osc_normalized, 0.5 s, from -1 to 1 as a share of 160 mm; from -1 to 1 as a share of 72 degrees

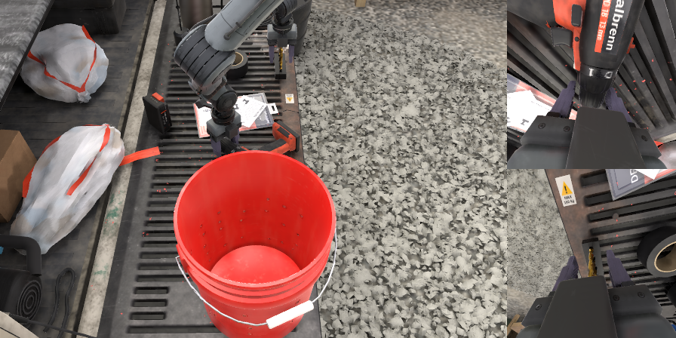R 94 -188 82, -1 -1 -100, 100 0 -1, 55. L 278 168 25, 0 0 -100, 76 65 0, 58. Base. Camera 188 1088 1069, 0 -62 -78, -100 1 -1

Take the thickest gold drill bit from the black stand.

[0.000, 0.000, 0.000, 0.000, 0.000, 0.000, -0.04, 0.000, 0.000, 0.000, 0.000, 0.000, 0.000, -0.04, 0.000, 0.000, 0.000]
